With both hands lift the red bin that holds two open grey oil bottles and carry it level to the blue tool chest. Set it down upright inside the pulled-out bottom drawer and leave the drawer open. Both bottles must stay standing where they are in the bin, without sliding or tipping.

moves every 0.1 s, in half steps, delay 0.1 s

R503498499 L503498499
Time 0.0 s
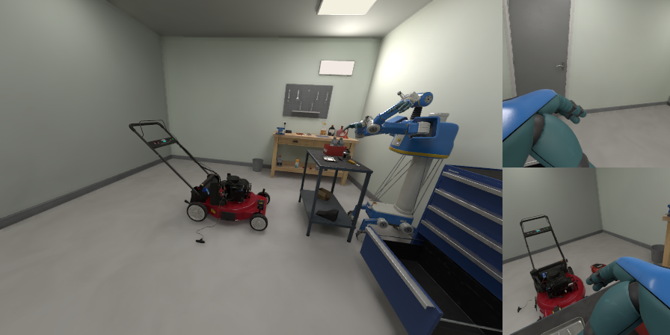C518 R755526686440563451438503579096t515488623i521606624m504606625e829536756 L753480561424565506516510598096t515512623i521394624m504394625e779510637

R503492499 L503492499
R503478499e500482500 L503478499e500484500
R502460501e500464500 L504460501e501466503
R502448501e500454500 L504450499e501456503
R504450499e500456500 L504452499e500458500
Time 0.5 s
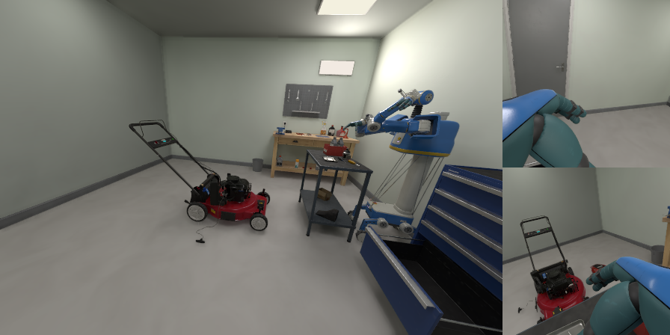C518 R755521686441563451438503579096t515488623i521606624m504606625e829532755 L752474561424565506516510598096t515512623i521394624m504394625e779505636

R503458499e502460501 L503458499e502464501
R503474499e504474501 L503474499e501478503
hold
R502498501 L502498501
hold
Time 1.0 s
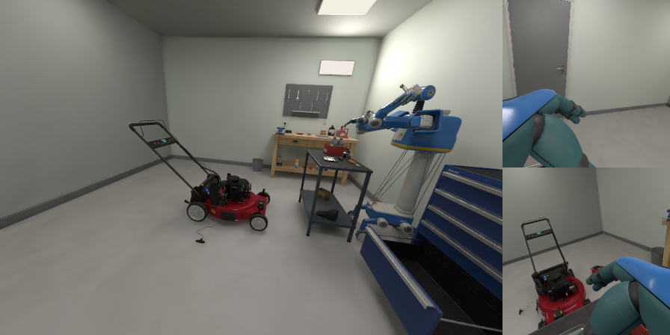C518 R755514686440563451438503579096t515488623i521606624m504606625e829524755 L753468560424565506516510598096t515512623i521394624m504394625e779497637

hold
hold
B500499500
B501495501
B501490502
B502484504
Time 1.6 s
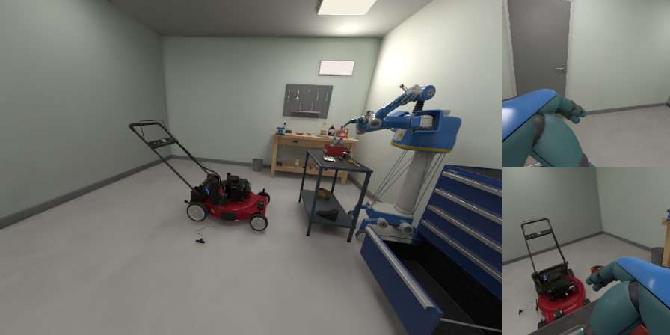C518 R755514686441564451438503579096t515488623i521606624m504606625e829524756 L753468561424565506516509598096t515512623i521394624m504394625e779497637

B502479505
B503474506
B504469507
B505464508
B505460509
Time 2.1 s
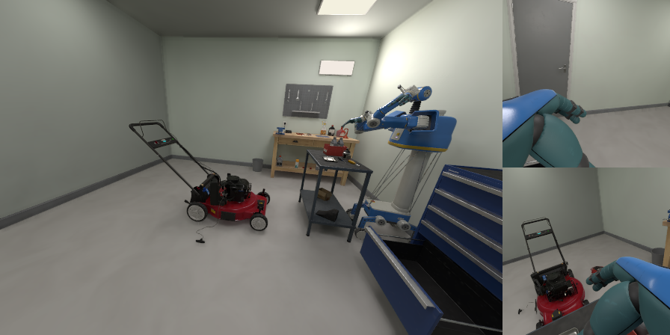C518 R757514695441563450437503577096t515488623i521606624m504606625e829524767 L757468570424565504514509599096t515512623i521394624m504394625e782497648

B505456510
B506451511
B507447512
B507444513
B508440513
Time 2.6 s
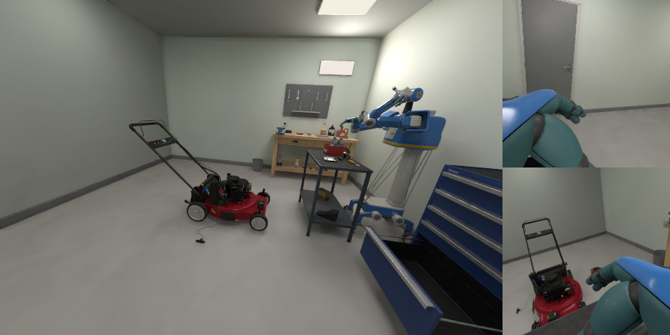C518 R759514715444564447434503575096t515488623i521606624m504606625e829524790 L764468589424565501510509599096t515512623i521394624m504394625e786497668

B508437514
B508435515
B508432515
B509430516
B510429516
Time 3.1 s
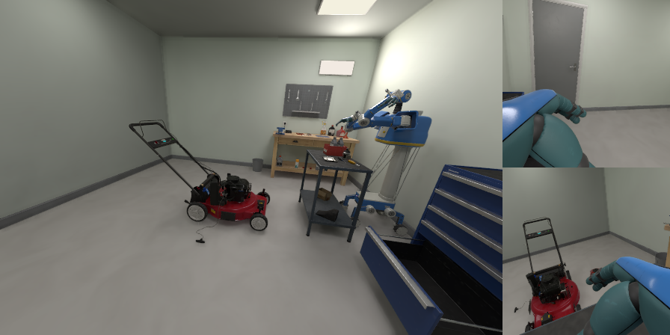C518 R761514742446564444430503571096t515488623i521606624m504606625e827524820 L773468618424565497505509599096t515512623i521394624m504394625e791497697

B510428516
B510426517
B510426517
B509427517
B509426517
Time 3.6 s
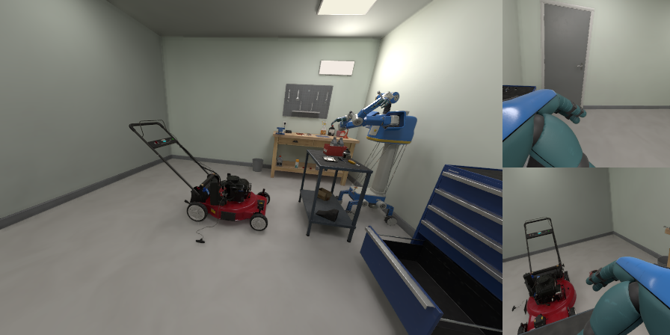C518 R762514774450563441426503567096t515488623i521606624m504606625e822524855 L781468650424565492498510600096t515512623i521394624m504394625e794497730

B509427516
B510428516
B509430516
B509432515
B509433515
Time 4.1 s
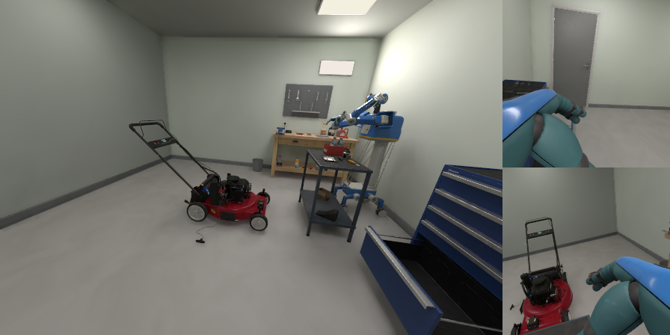C518 R760514805454563438422504562096t515488623i521606624m504606625e816524890 L788467683425565488492510599096t515512623i521394624m504394625e795497763

B508437514
B508439514
B507442513
B507446512
B506449511
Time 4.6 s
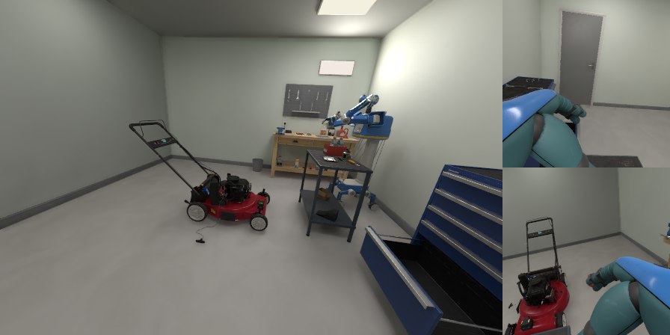C518 R758514832457563435418504558096t515488623i521606624m504606625e808524920 L791467712426565484487510599096t515512623i521394624m504394625e794497792

B506454511
B505458510
B505462508
B504467507
B503472507
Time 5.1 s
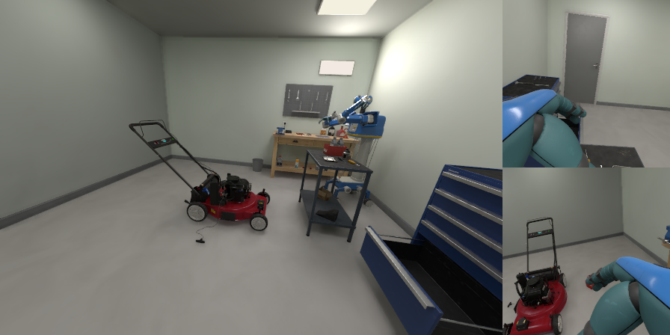C518 R755514852460563434416504554096t515488623i521606624m504606625e802524941 L793467733426565481483510598096t515512623i521394624m504394625e793497812

B503477505
B502483504
B501488503
B501493502
B501497502
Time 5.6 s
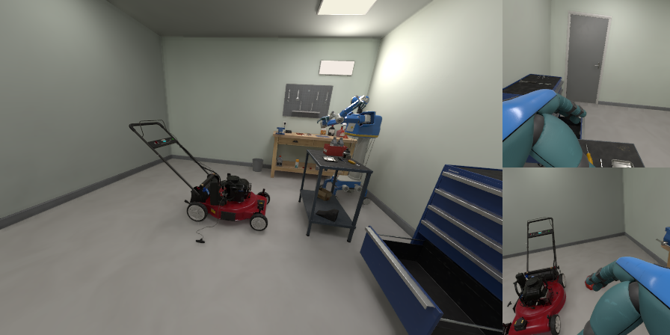C518 R753514861461563433415504553096t515488623i521606624m504606625e799524950 L794467742427565479481510598096t515512623i521394624m504394625e792497822

B501499506
B502498515
B504496525
B506494535
B507492543
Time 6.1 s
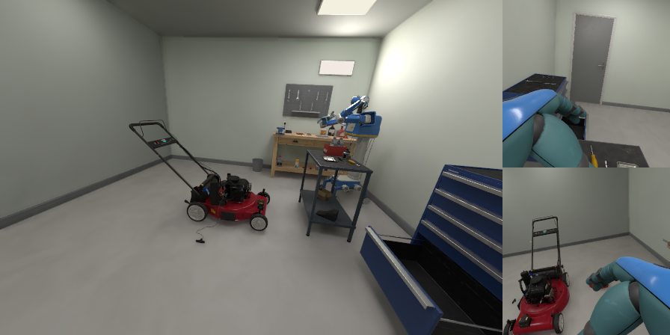C518 R753514855464563432413503549096t515488623i521606624m504606625e794524948 L798467739428565476477510597096t515512623i521394624m504394625e793497819

B509491550
B510490557
B511489565
B511488570
B513488574
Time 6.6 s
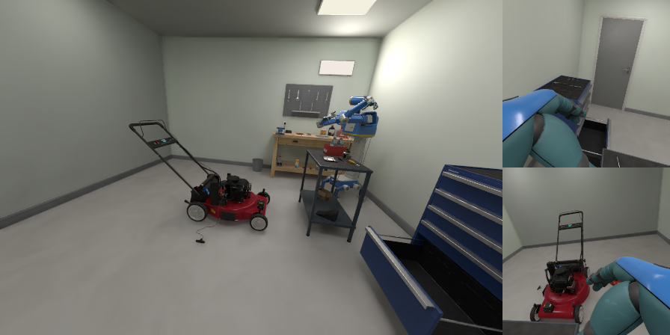C518 R752514833478563426405503531096t515488623i521606624m504606625e774524932 L820467727434565462458510590096t515512623i521394624m504394625e799497805

B514487578
B514486580
B514486581
B514487581
B514487580
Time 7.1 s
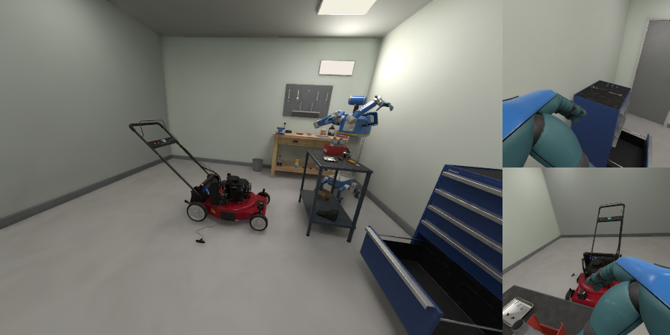C518 R760514799501563423400504502096t515488623i521606624m504606625e752524901 L855468719448565445434510574096t515512623i521394624m504394625e813497787

B513487577
B513487575
B512488571
B511489565
B510490559
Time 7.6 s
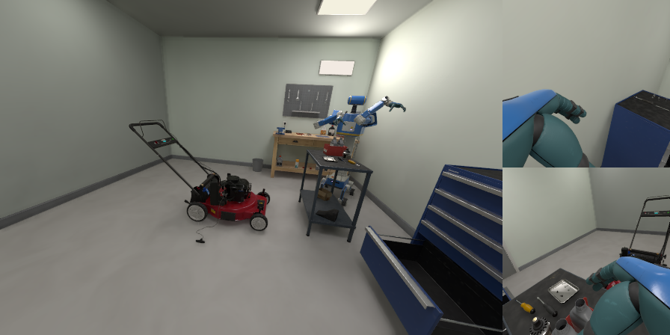C518 R777514770523563426404503473096t515488623i521606624m504606625e741524865 L891467720466565432415510552096t515512623i521394624m504394625e831497774

B509491553
B507492545
B506494536
B504496527
B503497518
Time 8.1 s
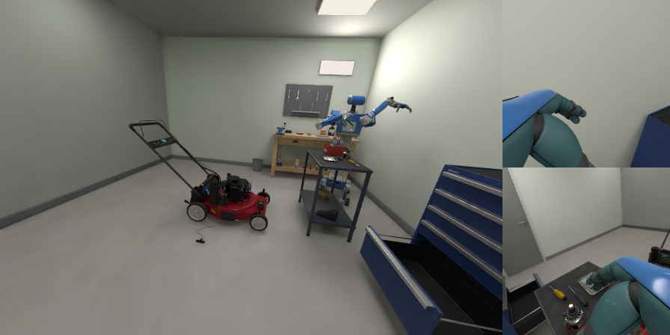C518 R792514755536563432410503456096t515488623i521606624m504606625e739524841 L914467727479565427407510536096t515512623i521394624m504394625e845497768

B501498509
B501497503
B502491502
B503483504
B504475506
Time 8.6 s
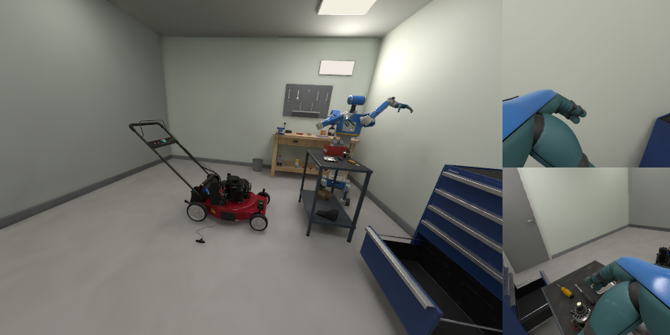C518 R795514752539564433412503452096t515488623i521606624m504606625e737524837 L918468729481565426406509532096t515512623i521394624m504394625e846497768

B506467507
B508460509
B509453511
B509448513
B510444514
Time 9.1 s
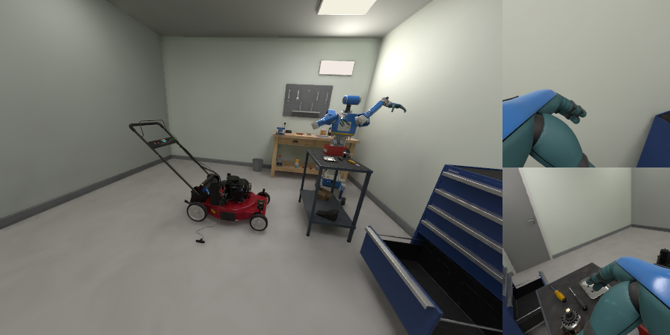C518 R780514756541564434414503450096t515488623i521606624m504606625e720524840 L903468737484565426405509529096t515512623i521394624m504394625e831497773

B512439515
B513435516
B513432516
B513431517
B513431517
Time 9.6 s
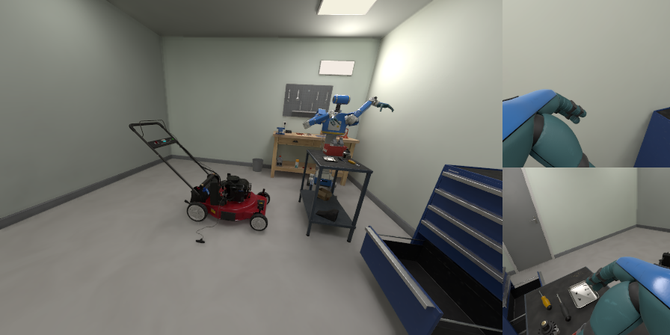C518 R754514761544564437417503445096t515488623i521606624m504606625e689524841 L879468749488565425403509524096t515512623i521394624m504394625e804497781

B513430517
B513431516
B513434516
B513437515
B512440515
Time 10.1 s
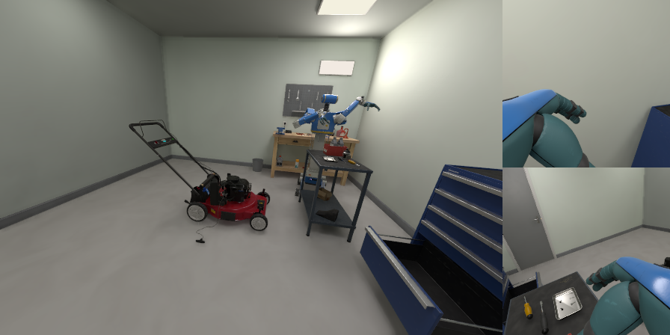C518 R721514765549563440421504439096t515488623i521606624m504606625e650524840 L846467762494565424402510517096t515512623i521394624m504394625e768497789

B510445514
B509452512
B508457510
B507464508
B505472507
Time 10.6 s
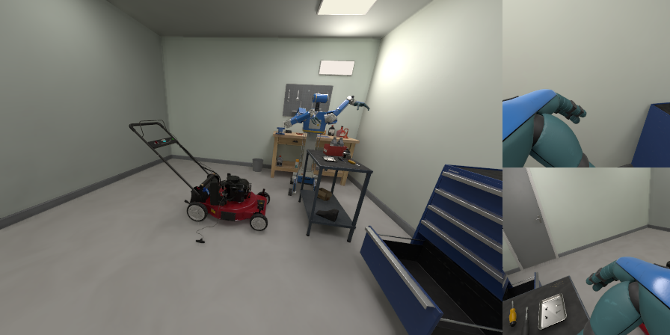C518 R701514767552563442423504436096t515488623i521606624m504606625e630524838 L826467769497565424401510513096t515512623i521394624m504394625e750497792

B504480505
B502487503
hold
hold
hold
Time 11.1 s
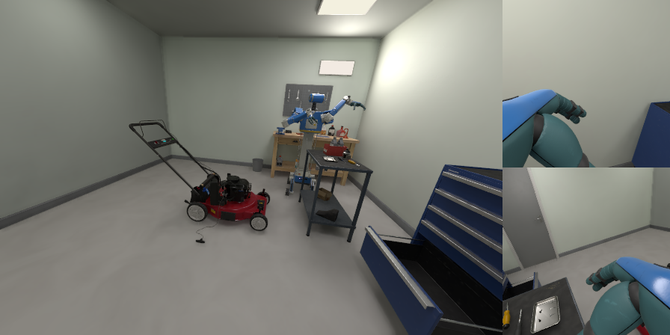C518 R693514767552563443424504435096t515488623i521606624m504606625e621524837 L818467771498565424401510511096t515512623i521394624m504394625e742497793

hold
hold
hold
hold
hold
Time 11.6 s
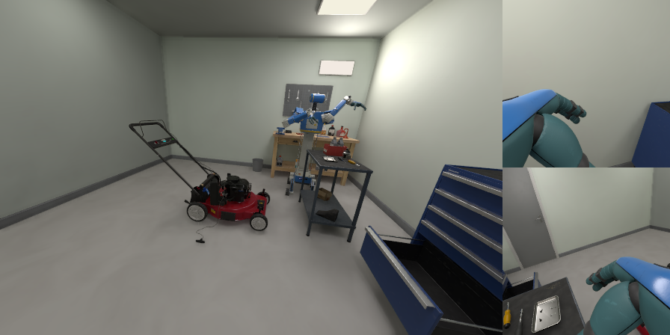C518 R694514767552563443424503435096t515488623i521606624m504606625e621524837 L819467771498565424401510511096t515512623i521394624m504394625e742497793

hold
hold
R504500501t500511501i500489501m500488500 L500502500499502497500t500489501i500511501m500512500
R504502501501498503500 L495508496498502493500
R508508501503494503500t500512501i500487501m500488500 L490520492496504486500t500488501i500514501m500512500
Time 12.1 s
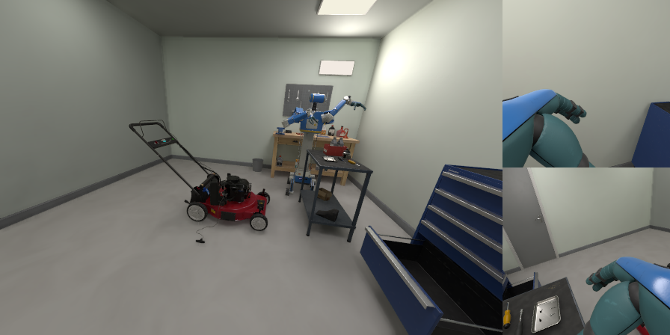C518 R694514767552563443424503435096t515490624i521603625m504604625e621524837 L819468771498565424401510511096t515510624i521397625m504396625e742498793

R511512499503492503500t500512500i500489500m500488500 L487530487494508479500t500488500i500511500m500512500e498580512
R515518499504488506500t500512500i500489500m500488500 L483542480493512470500t500488500i500512500m500512500e515620518
R520522498504486508500t500512500i500490500m500488500 L481548475492514466500t500488500i500510500m500512500e526644530
R517518499503490505500t500512500i500489500m500488500 L486540479493512475500t500488500i500511500m500512500e524616531
R510510501503494503500t500511500i500489500m500488500 L491524489495508484500t500489500i500512500m500512500e517572525
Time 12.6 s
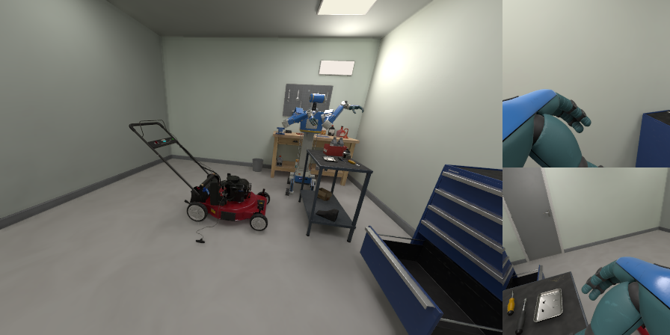C518 R698519766554568450431502428057t515511624i521583626m504583625e622525837 L815478765506560420408534519056t515489624i521418626m504418625e745527799

R508506502501496503500t500510500i500489500m500489500 L497512497495506490500t500490500i500511500m500511500e548568514
R506506502501494503500t500508500i500494500m500495500 L497508497495506490500t500492500i500506500m500505500e612590511
R508506501t500502500i500496500m500497500 L496512492497506489500t500497500i500503500m500503500e672604522
R510506501502496501500 L501510492495506490500t500501500e726592542
R510504501501496503500t500504499i500495499m500497499 L497516491497508491500t500497499i500504499m500503499e764558569
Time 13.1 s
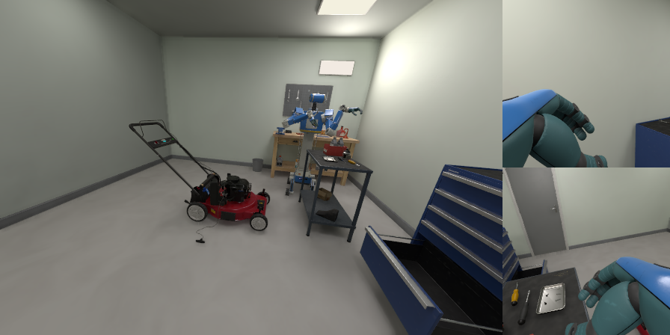C518 R700522766555570454434502425034t515522625i521571626m504571625e622525837 L813482762508556418413545522033t515478625i521430626m504429625e779549805

R508506501501494503500t500501500i500499500m500499500 L494522494500508487500t500498500i500500499m500501500e773510597
R508508502501494503500t500506499i500496499m500498499 L490526492502510486500e757458615
R508510502503494503500t500500501i500502500m500501500 L486524491502512486500i500498500e707428613
R508510502503494503500 L484524491502512488500e640424594
R504510499501494503500t500498500 L485522489500512487500e590440573
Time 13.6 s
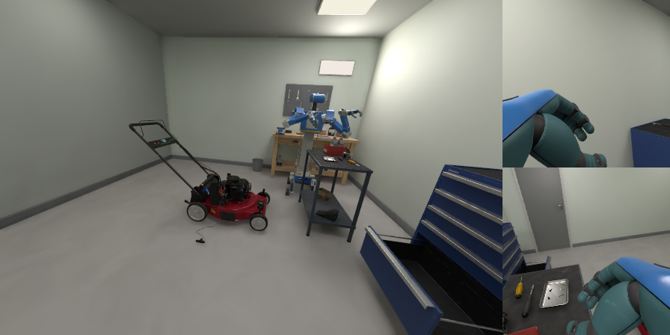C518 R703525766555572458437502422028t515525624i521567625m504569625e622526837 L812488760509555417421554527031t515476624i521430625m504430625e830544826

R507514498501492503500 L483526486501514484500e558464561
R513520498503488503500 L480542477504522476500e535492562
R521528499504484506500 L476556469507530471500e523508564
R526532498504482508500 L475564467510534470500e518508561
R526532498504480508500 L474564464514536471500e517498550
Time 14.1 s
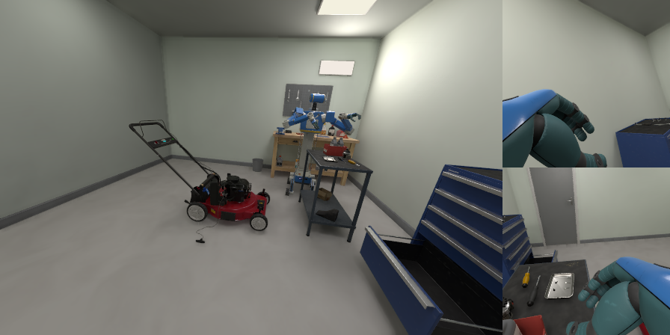C518 R707531765556576467447502416031t515524624i521570625m504570625e624527837 L806501753504557418441568544031t515476625i521430625m504430625e847536846

R524530497504482506500 L474564464516536476500e518486535
R524532497503482505500 L472564462521538480500
R524532497503482505500 L472564462525538483500
R524532497503482505500 L475560460528536486500
R524530497501482504500 L475560460532534492500
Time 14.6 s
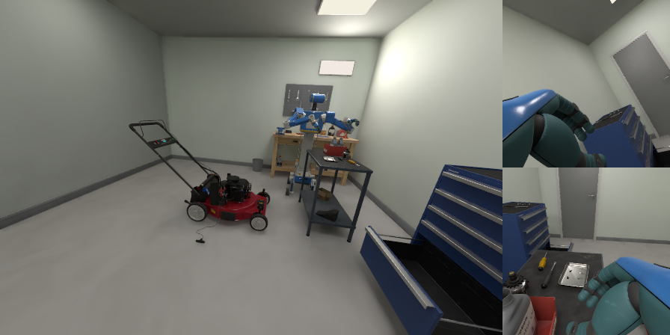C518 R713540764556579478460503408031t515524624i521570625m504570625e625528836 L800518744493570429471567568031t515476625i521430625m504430625e851532851

R524532497501482504500 L473560460535532497500
R522532497501482504500 L473560460536530499500e507430454
R524532497499482504500 L476560458539528502500e499434445
R523532499499482504500 L476560458542522505500
R523530499499484504500 L478556459541518509500
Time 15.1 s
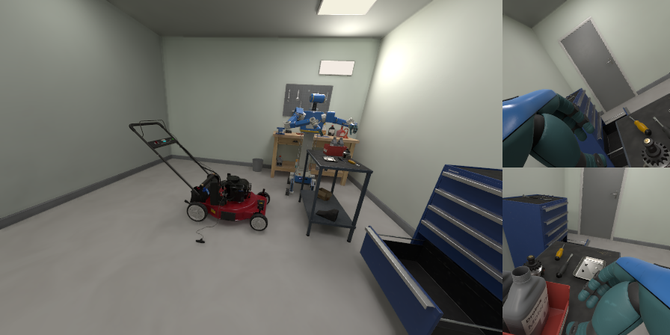C518 R720549763556582488476502403031t515524624i521570625m504570625e628530835 L793536734479589459496541591031t515476625i521430625m504430625e853516842

R521528499499484504500 L477554461541514511500
R520524498499486502500 L479550466536512512500
R516520501497488501500 L479540474530508510500
R510514501497492501500e506498496 L483530482525506508500
R506506502499494502500 L489518490515504505500
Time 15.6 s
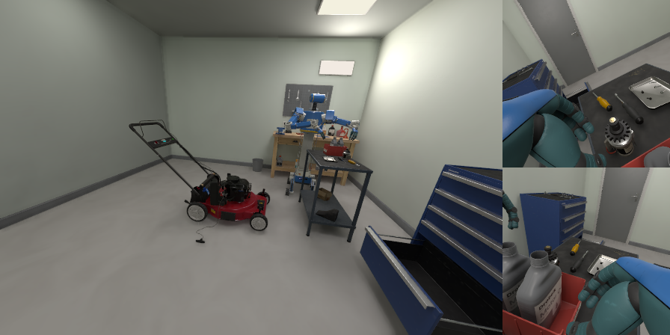C518 R726557763555584494489501401031t515524624i521570625m504570625e631532834 L787551725468595494506508599031t515476625i521430625m504430625e845517825

R504502501 L493508496508502502500
R501500503
hold
L499496502500500500500
hold
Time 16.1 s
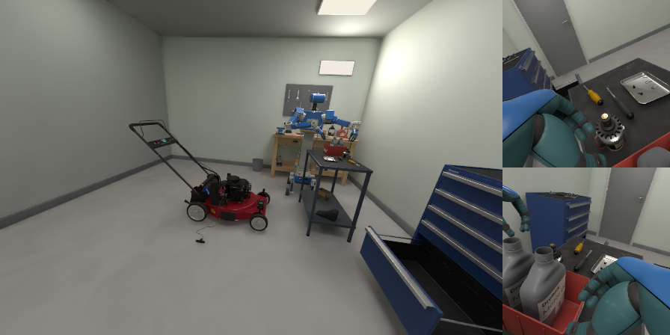C518 R727559762554584496492500400031t515524624i521570625m504570625e632531833 L785554724466594502508500600031t515476625i521430625m504430625e841519821

hold
hold
hold
R498496506 L498494506
R498494506
L499494504
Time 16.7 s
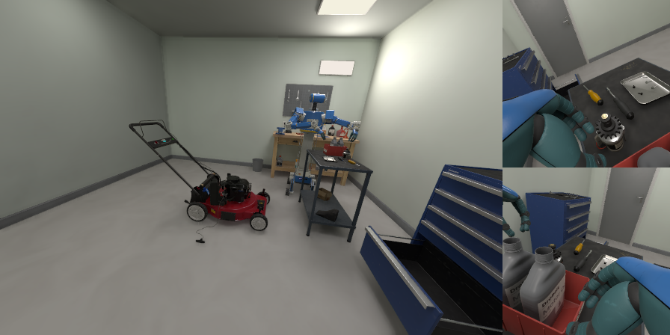C518 R727558763554584496492500400031t515524624i521570625m504570625e632531833 L785554724466594503508500600031t515476625i521430625m504430625e841519821

hold
hold
L499496504
R501500504 L498500506
R504506506 L496506507
R512518508 L493520508
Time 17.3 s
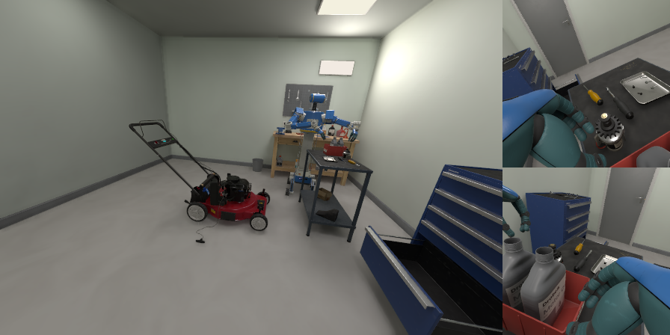C518 R727559763554584496492500400031t515524624i521570625m504570625e632531833 L785555724466594503508500600031t515476625i521430625m504430625e841519821

R522530511499500497500 L490536511
R528540511 L486548512
R534544507 L480554510
R533540502 L477552505
R529536501 L480546504
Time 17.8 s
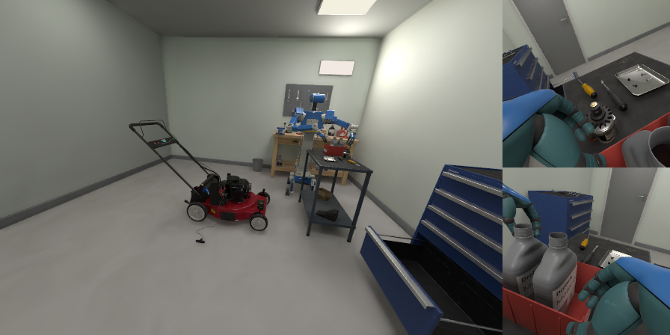C518 R734568764555584495492500400032t515524624i521570625m504570625e637537834 L782566726466594503508500600031t515476625i521430625m504430625e841524823

R523534501 L484540503
R519530500 L490536505
R515524501e516506497 L492526504
R510520501 L495520503
R506510502 L495512503
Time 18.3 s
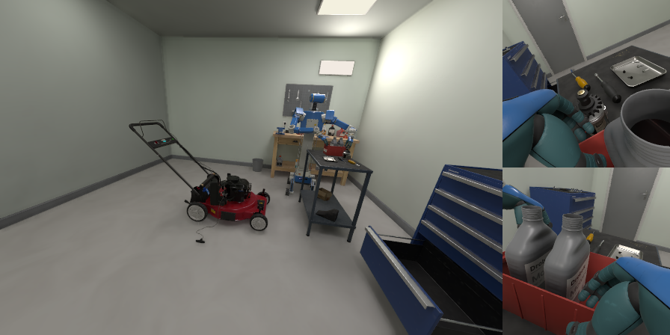C518 R740577764555584495492500400032t515524624i521570625m504570625e643542834 L779576726466594503508500600031t515476625i521430625m504430625e838529823

hold
R499498504
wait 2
Rt500505500i500496500m500496500 L499496502t500494500i500503501m500505500
hold
Ri500496500m500496500 Li500504500m500505500
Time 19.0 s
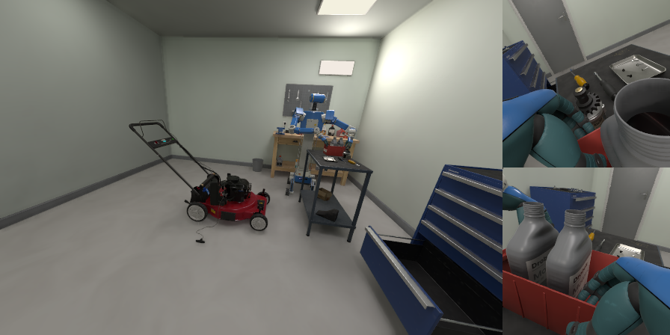C518 R741578764555584495492500400030t515524624i521569625m504570625e644542834 L779578726466594503508500600030t515475625i521430625m504431625e837531823

Rt500504500i500496500m500496500 Lt500495500i500507500m500505500
Ri500496500m500496500 Lt500496500i500507500m500505500
Rt500503500i500496500m500496500 Lt500495500m500505500
Rt500503500i500495500m500496500 Lt500495500i500507500m500505500
Rt500503500i500495500m500496500 Lt500495500i500507500m500505500
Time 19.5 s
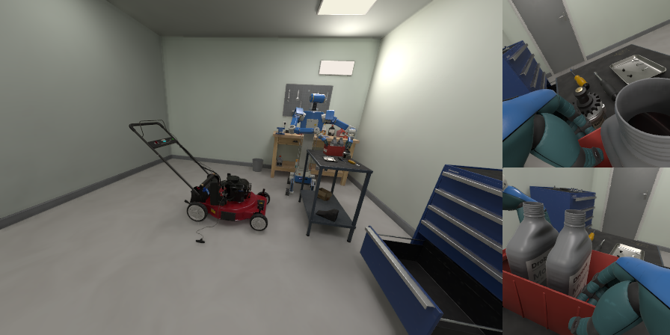C518 R741578764555584495492500400018t515530624i521563625m504563625e644542834 L779578726466594503508500600013t516467625i521439626m504439625e837531823

Rt500503500i500495500m500496500 Lt499495500i500507500m500505500
Rt500504500i500495500m500496500 Lt499495500i500507499m500506500
Ri500495500m500496500 Lt500495500i500503499m500506500
Rt500504500i500495500m500496500 Lt500497500i500504499m500501500
Rt500504500i500499500m500495500 Lt502486495i499512496m500504497
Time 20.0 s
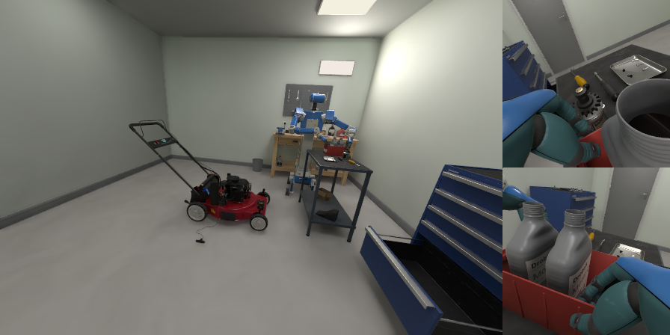C518 R741578764555584495492500400006t516535624i521556626m504557625e644542834 L779578726466594503508500600000t515461625i521446626m504446626e837530823

Rt500504500m500495500 Lt503473486i498520491m501509494
Rt500504500m500501500 Lt505464479i497527486m501513492
Rt499504500m500501499
R501496504t500505498i500495498m500496498 L499492504m500513493
R499492504t502518492i499485494m500490496 L499490504i497527486
